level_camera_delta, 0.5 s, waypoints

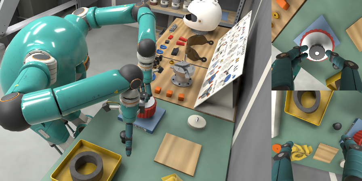R 3 609 522, 1 100 1, -1 -1 100, 126, tips 0 -75 146, 12 74 147, -12 74 147. L 64 665 794, 1 100 1, 35 1 -94, 47, tips 0 33 145, 12 -31 147, -12 -32 146. Base. Camera 800, 3 63 78, 100 -4 0

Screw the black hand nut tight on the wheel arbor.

R500500500t500501500i500500500m500499500 L500500500499375499501t500500500i500501500m500501500 B500500500
